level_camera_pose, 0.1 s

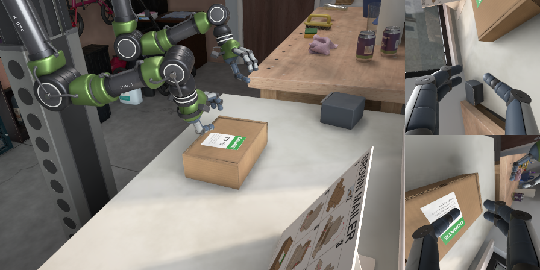R -6 456 923, 45 62 65, 35 -79 51, 43, tips 0 -32 146, 12 28 147, -12 28 146. L 125 419 1150, 48 50 -72, -27 87 41, 38, tips 0 28 145, 12 -27 147, -12 -27 147. Base. Camera 607, -4 49 87, 100 8 0
R498614481545562565535421551043t500500500i500500500m500500500 L531605538548550428473587541038t500500500i500500500m500500500 B500500500

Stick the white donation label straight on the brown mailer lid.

R495608471551559563537419546041t500503500i500500501m500499500 Lt500500501
